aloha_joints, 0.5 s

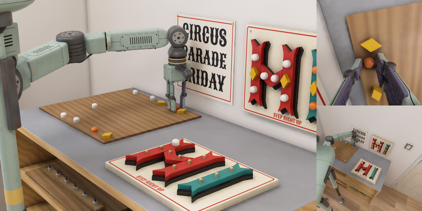R joints -6 97 90 65 84 93 67, 801 -289 32, 0 0 -100, -80 59 0, 31. Torso joints 616. Base. Camera -751 -963 556, 86 42 -30, 43 -90 -1
[-0.100, 1.691, 1.579, 1.128, 1.461, 1.615, 1.176, 0.26, 0.616, 0.000, 0.000, 0.000]

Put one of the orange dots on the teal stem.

[-0.101, 1.687, 1.580, 1.130, 1.463, 1.611, 1.176, 0.08, 0.616, 0.000, 0.000, 0.000]
